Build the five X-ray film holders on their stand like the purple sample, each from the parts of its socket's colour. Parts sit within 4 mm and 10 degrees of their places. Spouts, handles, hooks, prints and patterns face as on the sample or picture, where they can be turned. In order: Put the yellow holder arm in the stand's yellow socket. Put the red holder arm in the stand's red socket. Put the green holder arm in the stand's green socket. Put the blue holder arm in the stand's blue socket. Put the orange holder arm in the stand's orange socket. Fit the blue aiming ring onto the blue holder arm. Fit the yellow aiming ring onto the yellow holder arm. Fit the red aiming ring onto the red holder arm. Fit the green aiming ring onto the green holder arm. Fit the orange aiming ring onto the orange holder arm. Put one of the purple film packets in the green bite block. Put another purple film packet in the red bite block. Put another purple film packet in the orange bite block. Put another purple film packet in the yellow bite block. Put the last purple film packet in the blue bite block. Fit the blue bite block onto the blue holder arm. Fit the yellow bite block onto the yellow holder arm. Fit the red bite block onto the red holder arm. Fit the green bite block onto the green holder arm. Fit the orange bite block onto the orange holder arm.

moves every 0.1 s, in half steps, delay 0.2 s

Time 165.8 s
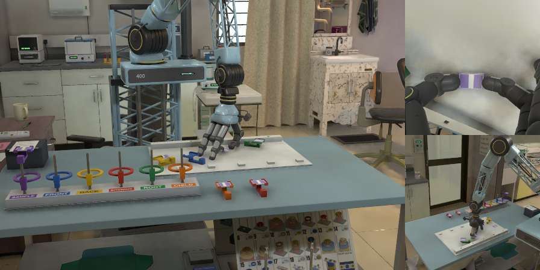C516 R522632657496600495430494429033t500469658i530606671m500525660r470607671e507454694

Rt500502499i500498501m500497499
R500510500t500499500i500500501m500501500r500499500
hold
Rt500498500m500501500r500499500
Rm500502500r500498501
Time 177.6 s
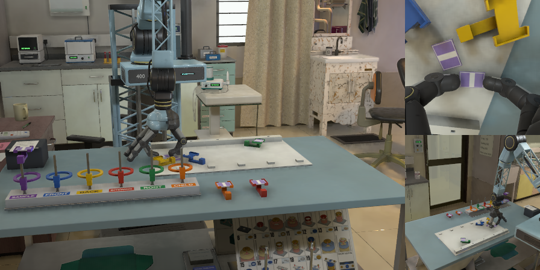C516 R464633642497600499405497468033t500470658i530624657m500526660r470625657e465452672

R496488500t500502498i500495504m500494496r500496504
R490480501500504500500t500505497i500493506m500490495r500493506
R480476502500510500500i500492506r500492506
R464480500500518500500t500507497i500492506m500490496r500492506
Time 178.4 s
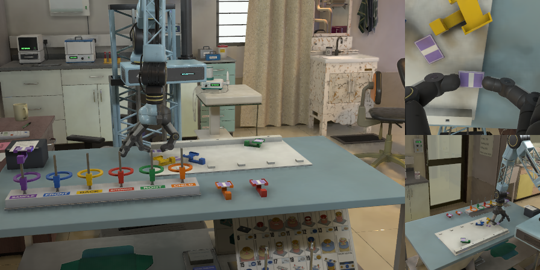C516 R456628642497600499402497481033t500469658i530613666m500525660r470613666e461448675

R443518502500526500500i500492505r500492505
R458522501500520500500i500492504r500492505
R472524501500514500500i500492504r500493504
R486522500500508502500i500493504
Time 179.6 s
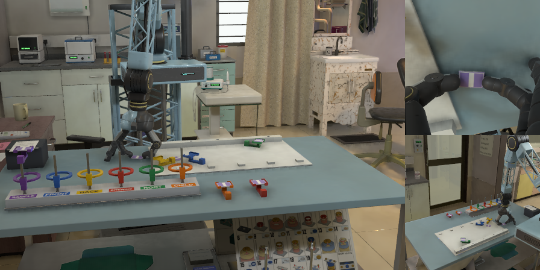C516 R441633642492600500401492507033t500469658i530599674m500525660r470600674e457453670

Rt500499500i500500501m500501500r500500501
Ri500500501r500500501
Rt500498501i500498501m500501500r500499501
R500514502t500497501i500500499m500502500
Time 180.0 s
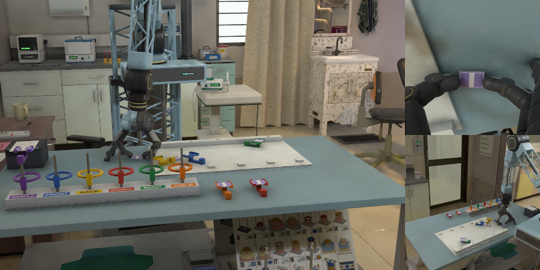C516 R441633642493600500401493507033t500469657i530601674m500526660r470603673e456453670

R502506502t500495501i500500499m500504500
R504498502501498490500t500491502i500505497m500508500r500503498
R514484500501496492500t500491502i500508495r500507495
R528470497501492494500t500494501i500515490r500516488
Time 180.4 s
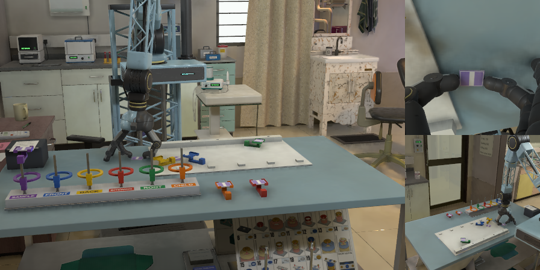C516 R441633642494600500400494507038t500467658i530602672m500528660r470603673e456453670

R551458493500486496500t500500499i500518487r500516488
R571454492500480498500t500503499r500514490e530466537
R588458489500474498500t500503499e544472539
R596464488500472498500i500503497r500504497e552480536
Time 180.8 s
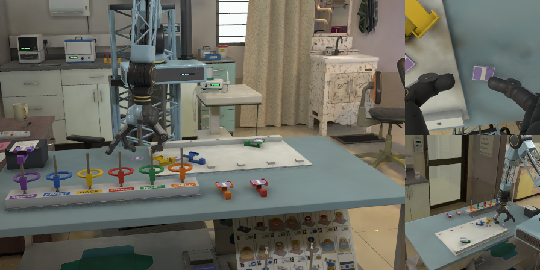C516 R451626641496600500400496497049t500461658i530621660m500534660r470620660e458447676

R598476488500472500500e554490526
R588490489500476500500i500501499e549498515
R563508493500482500500e534510498
R539518496500490498500e521516488
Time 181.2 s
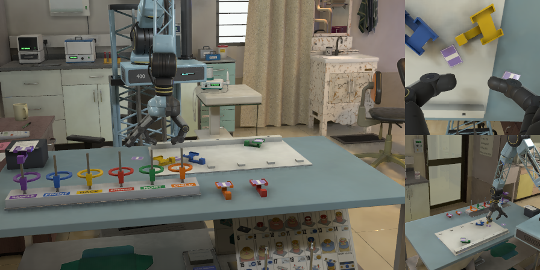C516 R470620638496600499403496478048t500463658i530624657m500534660r470625657e469444682

R516516500500496498500e507512489
hold
hold
hold
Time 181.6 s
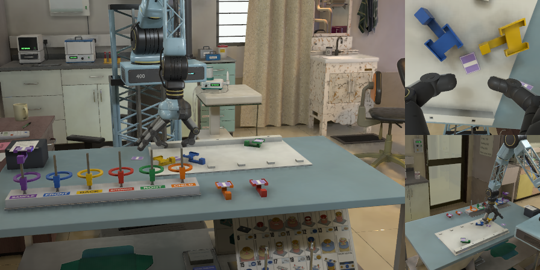C516 R475623638497600499404497473047t500463658i530624657m500534660r470625657e473446681

R500516498t500501500m500498500
R500530496m500498499
R500540496t500503500i500497503m500494498r500498502
R502538496t500499501i500501500m500499500r500500499
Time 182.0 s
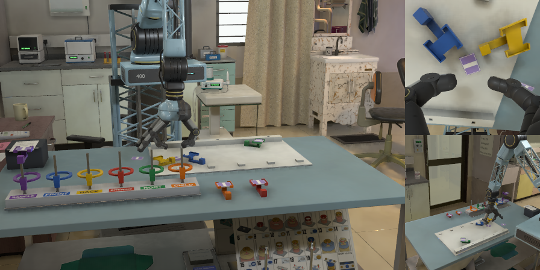C516 R475625638497600499404497473046t500464658i530624657m500534660r470625657e472447680

R502530500t500501500i500499501m500497499r500499500
R500520500i500501499m500502501r500502498
R498510500r500505496
R500504500r500505496
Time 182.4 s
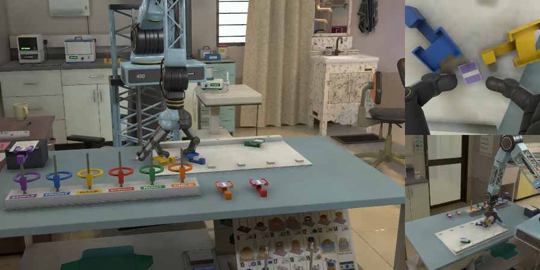C516 R475632637497600500404497473042t500465658i530623658m500530659r470620661e474454674

hold
hold
R500502502t500503500m500498500
Rt500506500m500495500
Rt500506500
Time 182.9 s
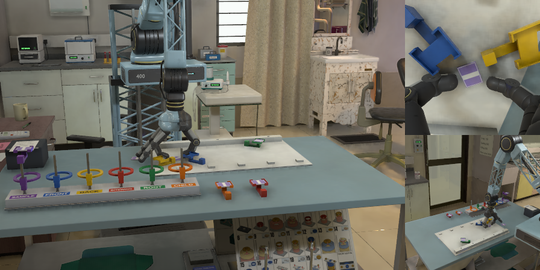C516 R475633637497600499404497473043t500465658i530624657m500532660r470624658e474454673

Rm500495500
Rt500503500m500495500
Rt500503500m500495500
Rm500495500
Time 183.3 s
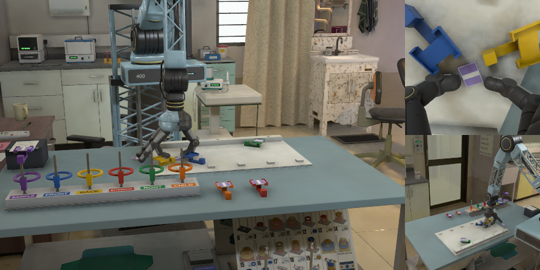C516 R475633637497600499404497473033t500471658i530624657m500527660r470623658e474454673

Rt500503500m500495500
Rt500503500m500495500
Rt500504500m500495500
R496494500t500499500m500499500
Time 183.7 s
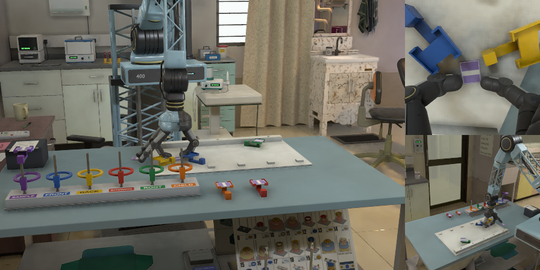C516 R475633637497600499404497473025t500473657i530624657m500522660r470623658e474454673

R492486501t500501499i500498502m500496498r500500499
R474486501t500504498i500493506m500492496r500496503
R458490501t500506497m500491495r500493506
R446500500i500492506r500493506
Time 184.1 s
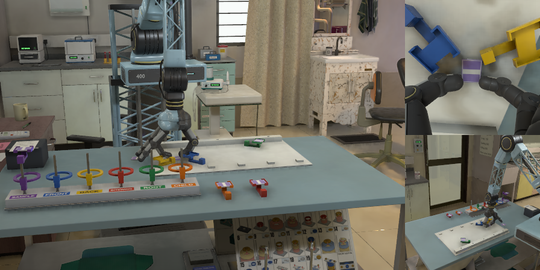C516 R475632637497600499404497473023t500473658i530624657m500520660r470623659e473453674

R450508501500498500500t500508497i500492506m500490495r500494504
R466516500i500492506r500495504
R484518500i500492505r500495503
R494512499i500492505r500494504
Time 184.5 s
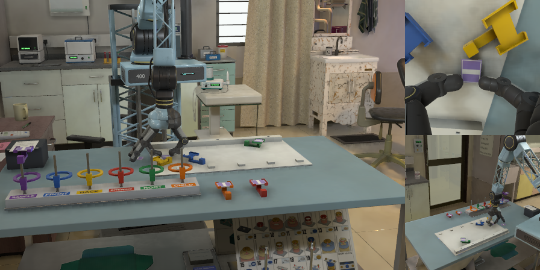C516 R465631638497600499404497473023t500473658i530615664m500519660r470613667e466452673

Rt500507497i500492505m500489495
Ri500492505r500495503
Ri500492505
Rt500505498i500495503m500491496r500498501
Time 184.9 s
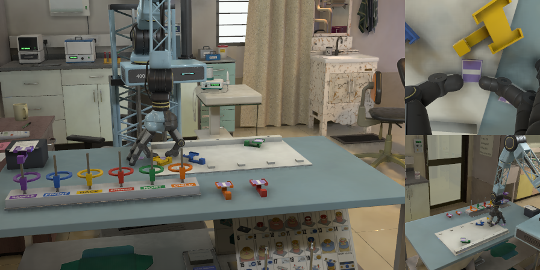C516 R463633637497600499404497473023t500474658i530606670m500520660r470608670e464453671

Rt500502500i500499500m500497499r500501500
R502508502t500499500i500501499m500501500
Ri500501499
Rt500498500m500501500
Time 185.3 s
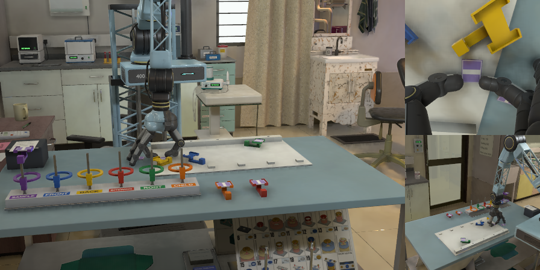C516 R462633637497600499404496473023t500474658i530605671m500520660r470607671e465453671

Rt500497501m500501500r500501500
R500504500t500495501m500504500
R500498502t500490502i500505497m500510500r500502498
R498488502500496498500t500486502i500507495m500514500r500510492
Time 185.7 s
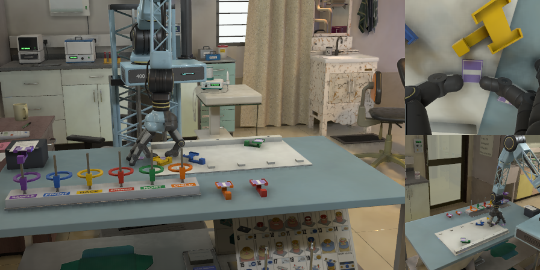C516 R463633637497600499404496473024t500474656i530606670m500521660r470608670e465453671

R494478501500490498500t500487502i500516489m500509500r500513490
R488470503500482500500t500495500m500504500r500510492
R479466504500468500500t500502500i500510492r500513489
R473464505500456500500m500499500r500509492
